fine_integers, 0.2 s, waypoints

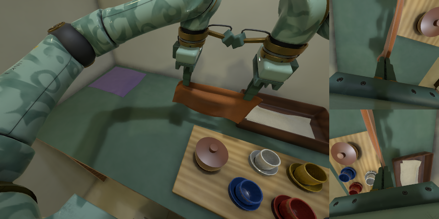R 545 -91 209, 8 1 -100, 100 0 8, 2. L 544 93 212, 9 0 -100, -100 0 -9, 2. Base. Head 22 47. Camera 195 29 448, 63 25 -73, 37 -93 0
54529,-9081,20861,21795,21833,966,231,54421,9299,21175,-21781,21755,-917,242,0,0,0,3826,8215

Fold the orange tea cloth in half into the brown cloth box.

54542,-9528,20913,21761,21821,916,207,54455,8826,21125,-21772,21753,-946,49,2,-7,-4,3834,8213
